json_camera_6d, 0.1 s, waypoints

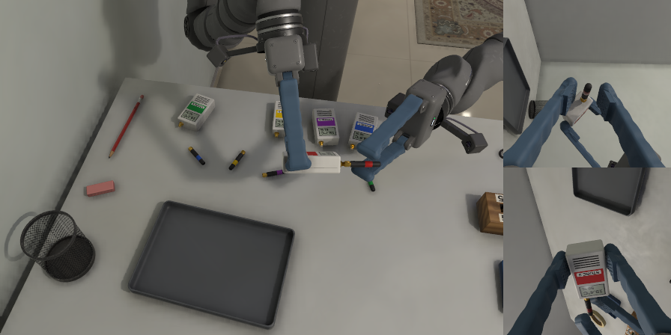R 64 -17 613, 14 97 18, 3 -18 98, 44. L 165 -11 603, -70 52 -49, -1 -69 -72, 27. Camera 680, -1 -57 -82
{"right": {"position": [0.064, -0.017, 0.613], "rotation": [-0.989, 0.135, 0.060, 0.034, -0.185, 0.982], "gripper": 0.044}, "left": {"position": [0.165, -0.011, 0.603], "rotation": [0.711, 0.502, -0.493, -0.012, -0.691, -0.722], "gripper": 0.027}}

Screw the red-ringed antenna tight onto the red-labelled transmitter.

{"right": {"position": [0.063, -0.017, 0.613], "rotation": [-0.989, 0.133, 0.064, 0.038, -0.193, 0.981], "gripper": 0.033}, "left": {"position": [0.168, -0.009, 0.601], "rotation": [0.560, 0.595, -0.576, -0.020, -0.686, -0.728], "gripper": 0.027}}
